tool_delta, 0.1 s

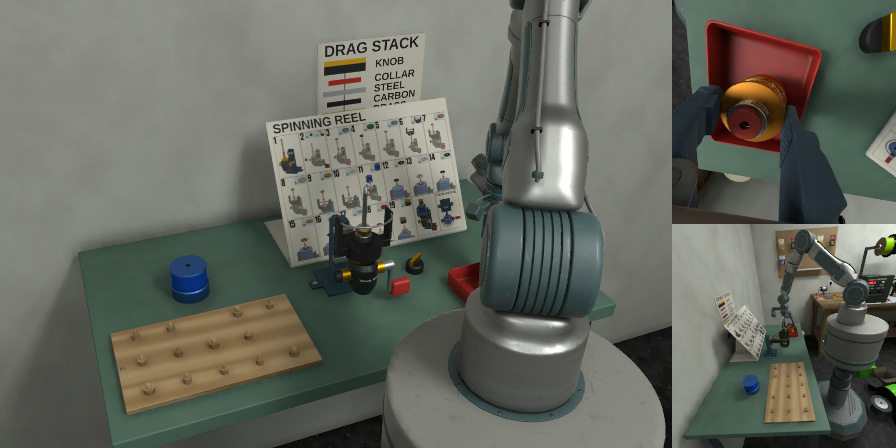R 323 777 1151, 0 100 0, -34 0 94, 71. Base. Camera 836, 1 52 85, 100 -2 0

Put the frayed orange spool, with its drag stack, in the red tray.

R500500500500500500515 B500500500
